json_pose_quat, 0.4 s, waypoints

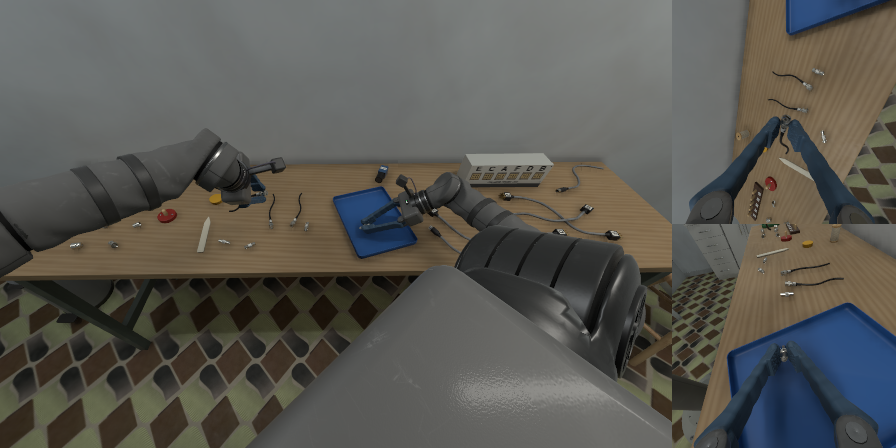R 405 -475 35, 56 61 -56, 74 -67 0, 9. L 583 -244 187, 41 -42 -81, -65 49 -58, 13. Camera 78 -53 644, 49 -44 -75, -67 -74 0
{"right": {"position": [0.405, -0.475, 0.035], "rotation": [0.189, -0.807, -0.360, -0.428], "gripper": 0.009}, "left": {"position": [0.583, -0.244, 0.187], "rotation": [0.100, -0.414, 0.857, -0.291], "gripper": 0.013}}

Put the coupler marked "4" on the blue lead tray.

{"right": {"position": [0.404, -0.477, 0.023], "rotation": [0.188, -0.810, -0.357, -0.426], "gripper": 0.000}, "left": {"gripper": 0.000}}
